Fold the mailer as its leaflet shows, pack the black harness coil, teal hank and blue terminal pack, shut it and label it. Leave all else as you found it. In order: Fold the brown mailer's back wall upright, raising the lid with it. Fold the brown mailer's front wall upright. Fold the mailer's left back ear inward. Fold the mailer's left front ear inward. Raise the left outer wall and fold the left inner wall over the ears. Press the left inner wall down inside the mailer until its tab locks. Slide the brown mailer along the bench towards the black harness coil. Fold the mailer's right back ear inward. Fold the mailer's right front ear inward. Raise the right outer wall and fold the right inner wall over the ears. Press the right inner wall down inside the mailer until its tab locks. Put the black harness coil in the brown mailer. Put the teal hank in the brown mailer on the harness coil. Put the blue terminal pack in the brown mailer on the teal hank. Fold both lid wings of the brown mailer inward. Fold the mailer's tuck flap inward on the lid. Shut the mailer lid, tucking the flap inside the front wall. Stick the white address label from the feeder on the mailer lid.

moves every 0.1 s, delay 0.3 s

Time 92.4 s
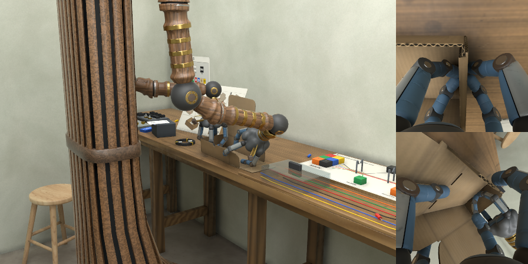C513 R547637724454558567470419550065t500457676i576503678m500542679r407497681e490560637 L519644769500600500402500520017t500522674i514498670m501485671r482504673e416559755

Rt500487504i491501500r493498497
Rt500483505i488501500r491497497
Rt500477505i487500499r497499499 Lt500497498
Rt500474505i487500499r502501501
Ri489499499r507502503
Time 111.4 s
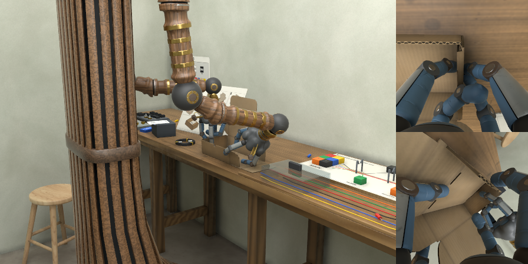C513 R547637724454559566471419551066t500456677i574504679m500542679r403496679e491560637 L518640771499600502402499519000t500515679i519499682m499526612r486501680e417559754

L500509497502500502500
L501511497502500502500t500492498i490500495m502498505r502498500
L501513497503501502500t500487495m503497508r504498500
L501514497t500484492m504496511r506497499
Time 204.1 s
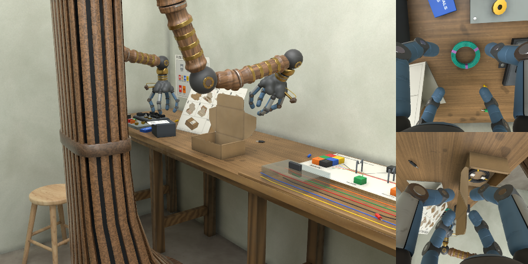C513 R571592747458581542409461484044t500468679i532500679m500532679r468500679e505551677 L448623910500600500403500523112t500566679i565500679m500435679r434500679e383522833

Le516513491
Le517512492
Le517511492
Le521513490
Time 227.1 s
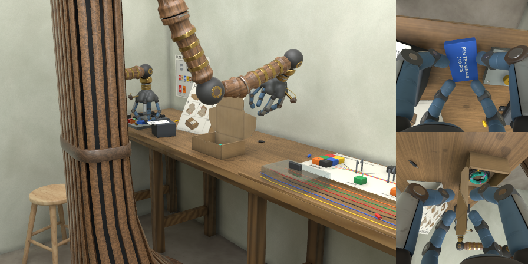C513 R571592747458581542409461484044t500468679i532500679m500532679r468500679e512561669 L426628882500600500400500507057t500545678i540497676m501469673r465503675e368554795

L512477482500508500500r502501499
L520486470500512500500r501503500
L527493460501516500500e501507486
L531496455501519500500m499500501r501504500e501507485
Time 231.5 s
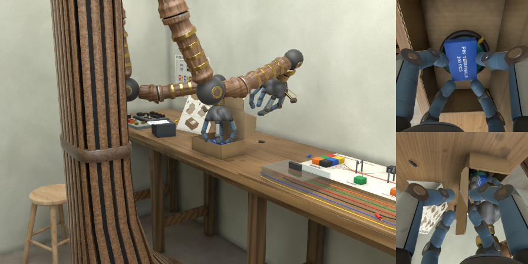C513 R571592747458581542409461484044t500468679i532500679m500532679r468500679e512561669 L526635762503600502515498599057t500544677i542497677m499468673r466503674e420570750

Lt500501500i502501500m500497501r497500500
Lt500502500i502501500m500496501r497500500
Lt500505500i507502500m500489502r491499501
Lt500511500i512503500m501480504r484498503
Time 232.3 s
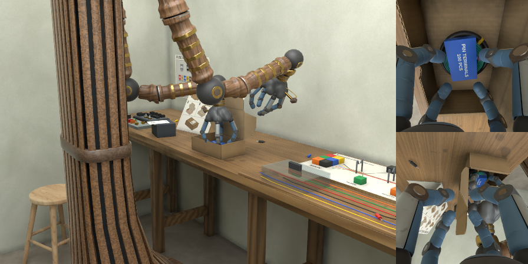C513 R571592747458581542409461484044t500468679i532500679m500532679r468500679e512561669 L526636762503600502515497599088t500557678i554499678m500450677r450501677e420570750

Lr498499500
hold
Lm500499500
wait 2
L498500500
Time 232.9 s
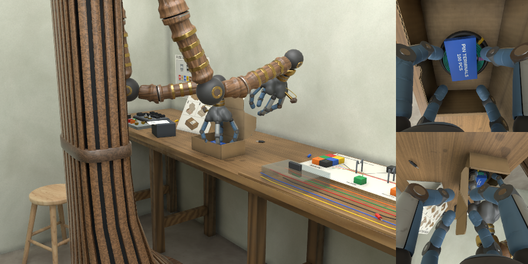C513 R571592747458581542409461484044t500468679i532500679m500532679r468500679e512561669 L526636762503600502515497599093t500556679i556500679m500444679r444500678e420570750

L498500501
hold
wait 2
R499500500
Re503497497 L499497500
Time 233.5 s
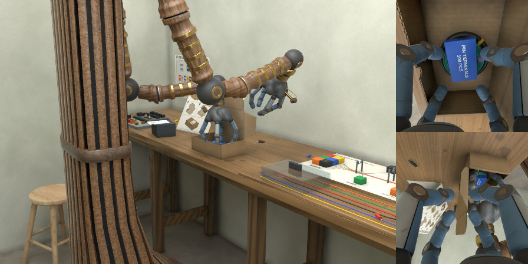C513 R571592747458581542409461484044t500468679i532500679m500532679r468500679e512561669 L526636763503600502515497599093t500556679i556500679m500443679r444500678e420570750

Re502493497 L499493500e502493498
Re500490499 L498490500e502490499
R498500500e499488499 L498488500e502487498
Re499486499 L499485499e503485497
Re498484499 L499483500e503483497
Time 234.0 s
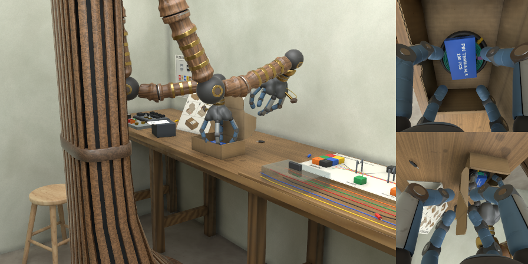C513 R571592747458580542409461484044t500468679i532500679m500532679r468500679e512558668 L526633763503600502515497599093t500556679i556500679m500443679r444500678e420567751

Re498482499 L499481500e502481497
Re498481499 L499480500e502480497
Re499481499 L498480500e502480497
Re499481500 L498479500e502480497
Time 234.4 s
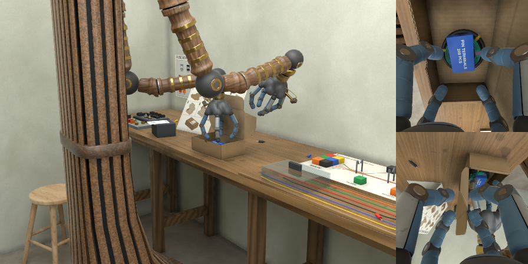C513 R571592747458580542409461484044t500468679i532500679m500532679r468500679e511552667 L526625762503600502515497599093t500556679i556500679m500443679r444500678e420560751

Re499480500 L499479499e503480496
Re500480500 L499481500e503480496
R499499499e500481500 L499482500e503480497
Re501483500 L498484500e502482497
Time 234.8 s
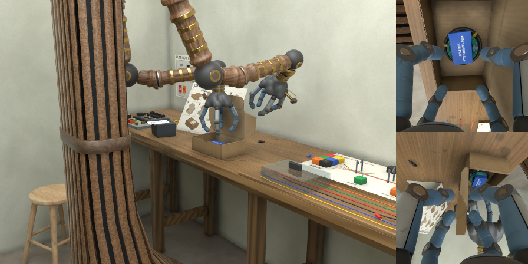C513 R571592747458580542410460484044t500468679i532500679m500532679r468500679e510543667 L526617763503600502515497599094t500556679i556500679m500443679r444500678e419551751

Re501485501 L498486500e502486497
Re501488501 L499488499e503489497
L499491500e503492497
R498498500 L499494500e503495497
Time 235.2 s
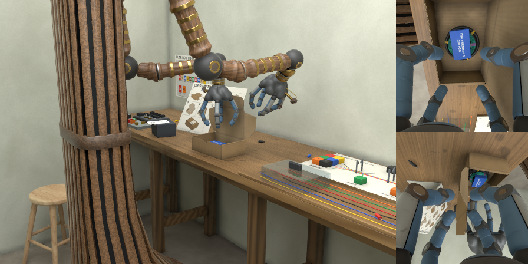C513 R571592747458580542409461484044t500468679i532500679m500532679r468500679e509536667 L526609762503600502515497599094t500556679i556500679m500443679r444500678e419543751

Le502498497
hold
hold
L498499500
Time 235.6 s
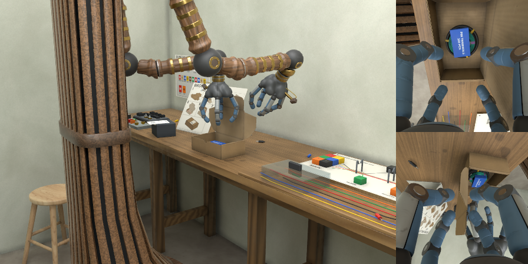C513 R571592747458580542409461484044t500468679i532500679m500532679r468500679e509533667 L526607762503600502515497599094t500556679i556500679m500443679r444500678e420541751

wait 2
L499499500
hold
L499499500
hold
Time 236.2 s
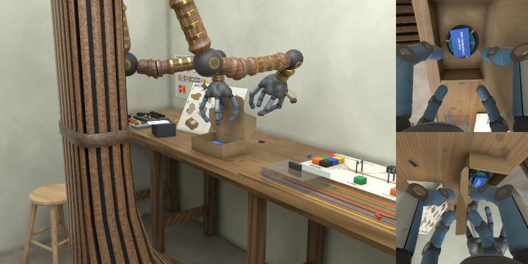C513 R571592747458581542409461484044t500468679i532500679m500532679r468500679e509533667 L526607762503600502515497599094t500556679i556500679m500443679r444500678e420541751

R499499500 L499499500
hold
L499499500
L500498500
hold
L499499500e502500502
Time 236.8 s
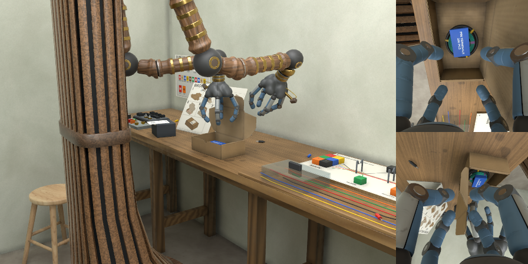C513 R571592747458581542409461484044t500468679i532500679m500532679r468500679e509533667 L526607763503600502515497599094t500556679i556500679m500443679r444500678e420541750

L499499500
L499499501
L499499500500500499500
L500499499
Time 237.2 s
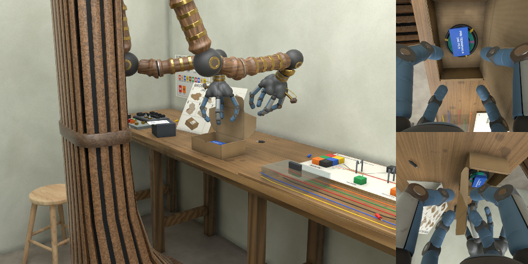C513 R571592747458581542409461484044t500468679i532500679m500532679r468500679e509533667 L526607763503600502515497599094t500556679i556500679m500443679r444500678e420541751

hold
hold
L499499501
Le503499502
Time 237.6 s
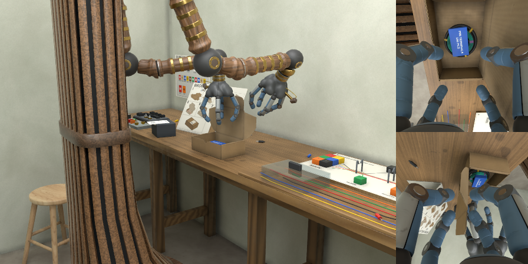C513 R571592747458581542409461484044t500468679i532500679m500532679r468500679e509533667 L527607763504600502515497599094t500556679i556500679m500443679r444500678e420541751

hold
L499499501
hold
hold
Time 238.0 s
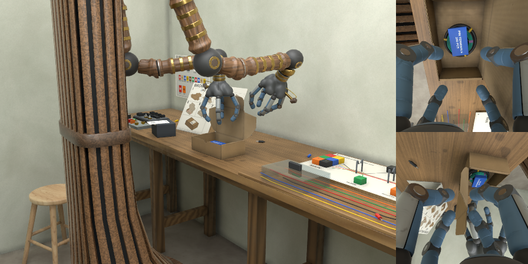C513 R571592747458581542409461484044t500468679i532500679m500532679r468500679e509533667 L527607763503600502515497599094t500556679i556500679m500443679r444500678e420541752

hold
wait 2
L498500500e502500503
Le502500504
hold
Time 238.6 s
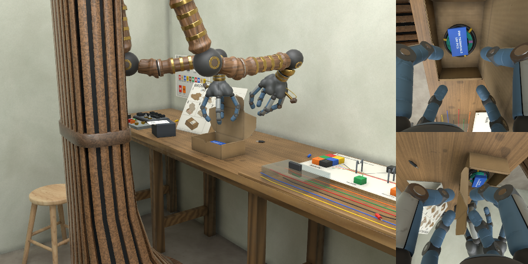C513 R571592747458581542409461484044t500468679i532500679m500532679r468500679e509533667 L527606763504600502515497599094t500556679i556500679m500443679r444500678e420541752

hold
L498500499
L498500499
L498500499
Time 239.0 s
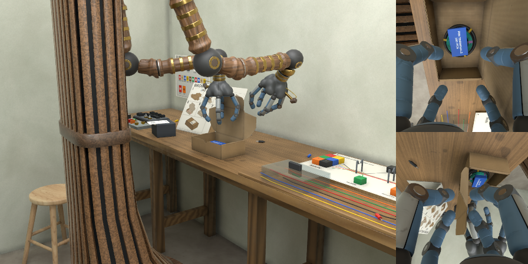C513 R571592747458581542409461484044t500468679i532500679m500532679r468500679e509533667 L527607763503600503515497599094t500556679i556500679m500443679r444500678e420541753

L498500500
hold
L498500500
hold
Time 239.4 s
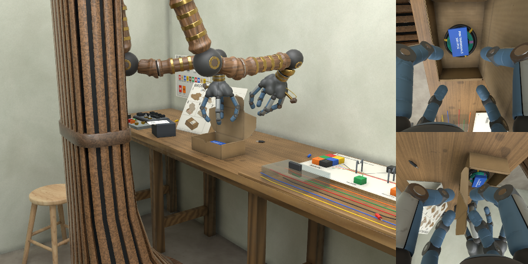C513 R571592747458581542409461484044t500468679i532500679m500532679r468500679e509533667 L526607763504600502515497599094t500556679i556500679m500443679r444500678e420541753

L498500499
L498500499500500501500
hold
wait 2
L498499499
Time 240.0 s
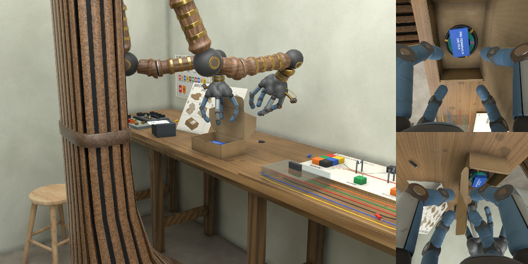C513 R571592747458581542409461484044t500468679i532500679m500532679r468500679e509533667 L526607763503600502515497599094t500556679i556500679m500443679r444500678e420541753

hold
L498500500
hold
hold
hold
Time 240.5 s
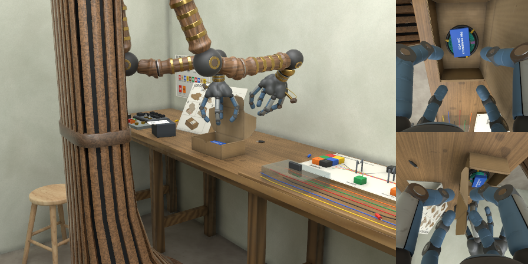C513 R571592747458581542409461484044t500468679i532500679m500532679r468500679e509533667 L526607762503600502515497599094t500556679i556500679m500443679r444500678e420541753

hold
R495505502t500504500i495500500m500496500r505500500 L482493512497500497500t500496500i496500500m500504500r503500500
R491512505m500495500 L466486525494500495500t500491500i490500500m500510500r509500500
R489513507t500502499i496500498m500496498r504500498 L458485531492499494500t500489500i488500500m500512500r511500500
R490511507t500507497i488500495m500488495r512500495 L458485531492499495500t500489500i488500500m500512500r511500500
R492512506t500501500i498500499m500498499r503500499 L460485531492500495500t500489500i488500500m500512500r511500500
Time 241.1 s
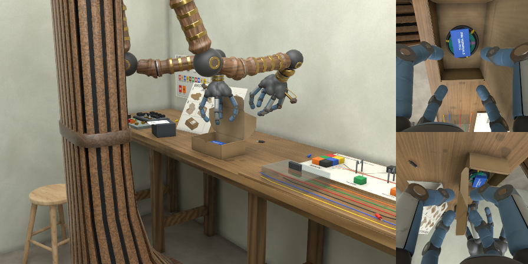C513 R570595748458580542409461484039t500471679i529500679m500529679r471500679e508534667 L519605768506600498515501599085t500552679i552500679m500447679r447500678e411542754

R493512506t500504499i494500498m500494498r506500498 L463486531492500495500t500489500i488500500m500512500r511500500
R493512506t500506497i491500496m500491496r509500496 L470488531492499495500t500489500i488500500m500512500r511500500
R493512505t500498502i505500503m500504503r495500503 L479489532492499494500t500490500i493500500m500511500r511500500
R493511505i508500504r492500504 L491491534491499493500t500496500i494500500m500505500r504500500
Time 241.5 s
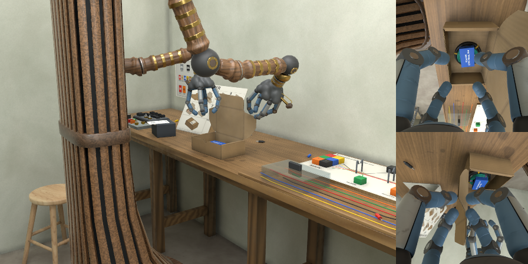C513 R567600751458581542409461484029t500475677i523500676m500523676r478500676e507534668 L504599780514598487515511598060t500539679i539500679m500460679r459500678e395541754

R492510504500502500500t500495503m500510505 L501494536489500493500t500497500i496500500m500504500r504500500
R492507500500506500500m500504501 L513496538488500493500i497500499m500503499r502500500
R492503495499509501500 L522497539488500492500t500494498i492500496m500509496r508500497
R491500492498512501500 L527498539489500492500t500501500i499500500m500501500r500501500
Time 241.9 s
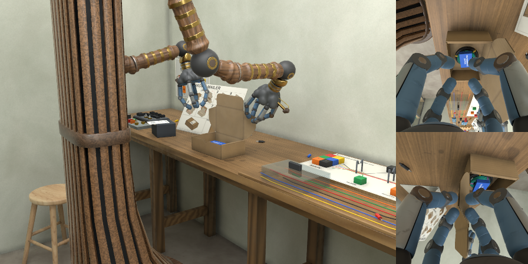C513 R564605754458580542409461485032t500474679i525500678m500525678r475500678e506534668 L498594794523594474515523596039t500529679i530500679m500471679r469500679e398541755

R491499491498512501500 L526498536490500492500t500498499i495500499m500504499r504500499
R493499493499508501500 L515498521494499495500t500501501i503500502m500496502r499500502
L504499506t500499500i499500500m500501500r501500500
R499499498 Lt500501501i503500501m500497501r499500501
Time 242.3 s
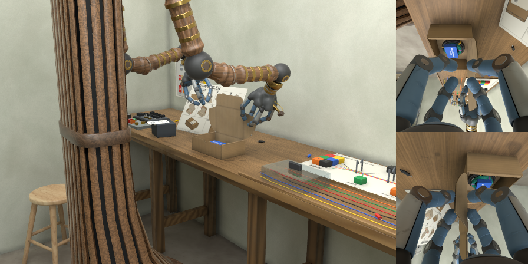C513 R561607752464581546409459499035t500473679i527500679m500527679r473500679e497538663 L509593811534583456520539590031t500527678i525500678m500476677r473500678e421540763

L498499498501500500500
hold
L500501498
L501509492500499501500
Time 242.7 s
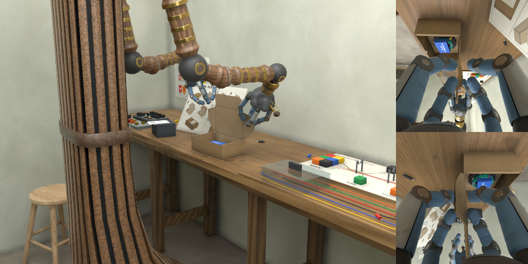C513 R560607751465581547409459504035t500472679i527500679m500527679r473500679e496538663 L512593815537580453520542588032t500527679i526500678m500475678r473500678e424540764

L502516485500498501500m500499500
L505519484500498500500
R499499499 L507520484
L509521486
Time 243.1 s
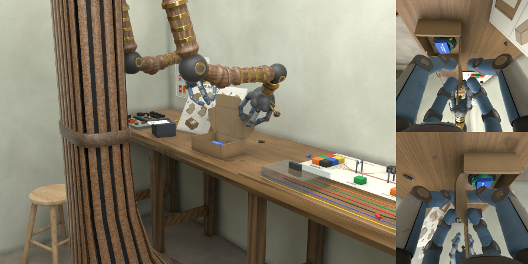C513 R560607751465581547409459504035t500473679i527500679m500527679r473500679e496538663 L512596812536581453519542589034t500527679i527500679m500473679r473500679e421540762

L509519488
L505511492
hold
hold
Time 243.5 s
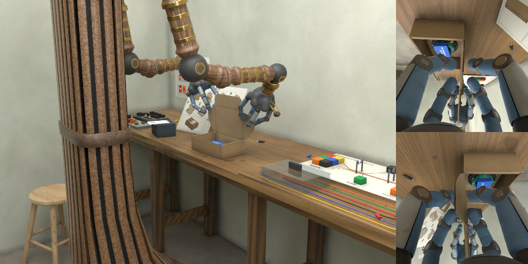C513 R560607751465581547409459504035t500473679i527500679m500527679r473500679e496538663 L516606806537581454518543589035t500527679i527500679m500473679r473500679e420541761

hold
hold
hold
L500499499
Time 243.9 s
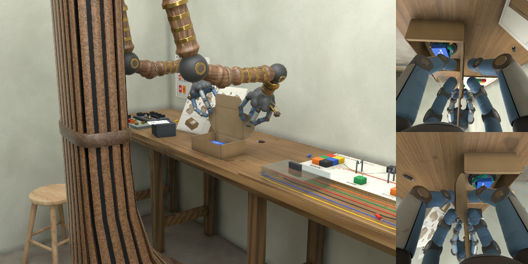C513 R560607751465581547409459504035t500473679i527500679m500527679r473500679e496538663 L516607805537581454518542589035t500527679i527500679m500473679r473500679e419541761

L501499499
hold
hold
hold
Rt500506500i495500500m500495500r505500500 Lt500495500i495500500m500504500r505500500
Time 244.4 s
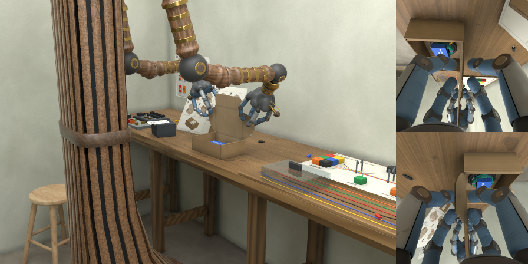C513 R560607751465581547409459504035t500473679i527500679m500527679r473500679e496538663 L517607805537581454518542589035t500527679i527500679m500473679r473500679e420541761

hold
Rt500506500i495500500m500495500r505500500 Lt500495500i495500500m500504500r505500500
Rt500503498i496500498m500496498r504500498 Lt500499499i499500499m500501499r502500499
Rt500507497i491500496m500491496r509500496 Lt500496498i494500497m500506497r506500497
Rt500505497i494500497m499494497r506500497 Lt500499500i499500500m500502500r501500500
R499499499500502501500t500503499i497500499m499496499r503500499 L499499499499498501500t500499500i498500500m500501500r502500500
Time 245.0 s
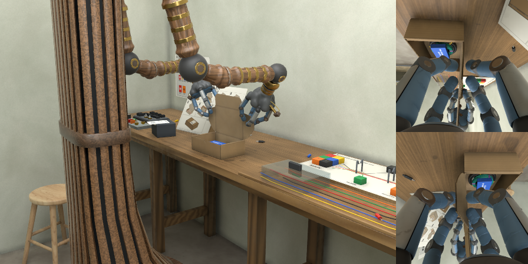C513 R560607751465581547409459504025t500478679i522500679m501523679r479500679e496538663 L517607805537581454518542589026t500522679i522500679m500477678r478500679e420541761

R498499498499507502500 L499499499498494501500t500496498i494500497m500506497r507500497
R496499497499513504500 L498499498496488502500t500491495i487500493m500512494r514500493
R493500496498519507500m499499499 L497499496494482504500t500493497i491500495m500509496r510500495
R492499496497523508500 L497499496493478505500t500499500i499500500m500501500r501500500
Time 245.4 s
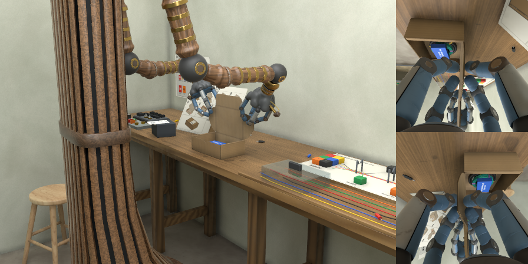C513 R560607751466581548410457508018t500481678i517500676m501519677r484500676e495538662 L517607805538580454514544589020t500519678i518500677m500480677r482500677e419541761

R492499496497524508500 L497499496493476505500t500502501i504500502m498497501r495499502
R493500497498524508500m498499500 L498500495493476504500i505500503r494499503
R493500498498525507500 L499500493494476503500i503500502m497498501r497500502
R492499499498525507500t500501500i501500501r499500501 L499500492494476503500i501500501m497499501
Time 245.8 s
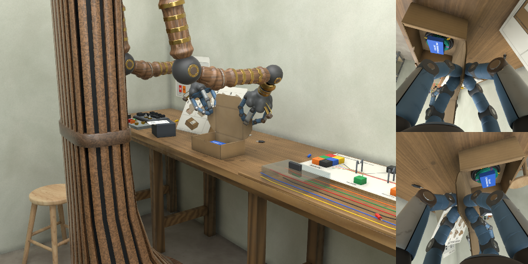C513 R558606750473580554421450534018t500481678i517500676m502519677r484500676e486540658 L516607804545579459487551585013t500517677i513500674m502484675r488500675e411541758

R491499501499525506500m498500500 L499500490494476502500t500499500i498500499m497501500r502500499
R491500502500525506500i501500501m498501501r499500501 L500500490494476502500m497501500
R490500502500525506500t500500499i501500501r499500501 L500500489494475501500
R491500502500525507500i501500501m498502501r498500501 L501500490493476501500i500500501m497500501e476497494
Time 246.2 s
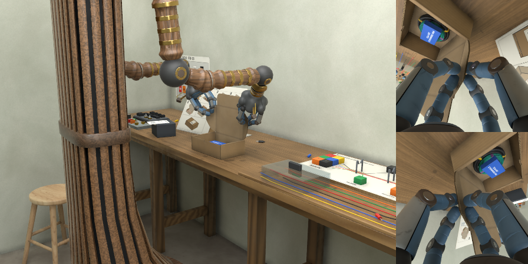C513 R555606750488579560449443565018t500481678i517500677m502518677r483500677e475542652 L516607802554579472451557566016t500518677i516500676m503483676r484500677e398541754

R491500504501524508500t500499500 L503500490492476500500i501500501m497499501r499500501
R491500506502524508500i501500500 L504501491491476500500t500499500
R492501506502524508500t500501500i500500499m499500500 L504501491491477500500t500500501i501500501r498500501
R492501505503523509500t500503500m500499500r501500500 L504501491490477500500t500501501i502500501m497499501r498500501
